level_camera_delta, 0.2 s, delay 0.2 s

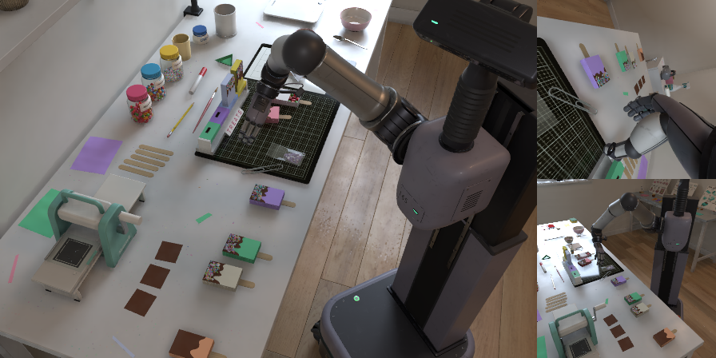R -51 996 1043, -32 94 13, -29 3 -96, 61, tips 12 4 104, 18 77 105, 4 77 105, -10 77 102. Base. Camera 1122, 0 75 66, 100 1 0

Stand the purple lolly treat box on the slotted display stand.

R508510425485501460499t500500500i500501500m500501500r500500500 B500500500
